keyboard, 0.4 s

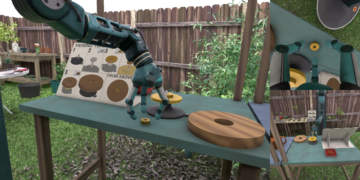R 39 200 559, 0 100 0, -90 0 44, 67, tips 0 -41 153, 36 21 153, -36 21 153. Base. Camera 239, 1 22 98, 100 -3 0

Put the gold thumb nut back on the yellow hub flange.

> f20 x36 thumb 0 13 0 index -11 -6 0 middle 11 -6 0
